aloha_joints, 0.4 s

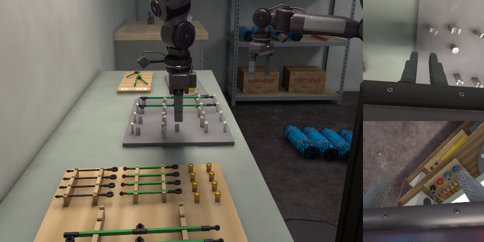R joints -17 5 -15 114 1 -97 15, 352 -148 81, 0 0 -100, 0 100 0, 110. L joints 56 89 -97 112 -52 -15 -30, 292 411 84, 0 0 -100, 66 -75 0, 18. Torso joints 819. Base. Camera -298 1130 412, 59 -73 -35, -78 -63 0
[0.983, 1.546, -1.693, 1.959, -0.899, -0.263, -0.526, 0.16, -0.291, 0.080, -0.256, 1.993, 0.014, -1.692, 0.254, 1.00, 0.819, 0.000, 0.000, 0.000]

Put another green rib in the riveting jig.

[0.975, 1.782, -1.819, 1.878, -0.731, -0.112, -0.813, 0.16, -0.290, 0.080, -0.255, 1.991, 0.014, -1.692, 0.253, 1.00, 0.819, 0.000, 0.000, 0.000]
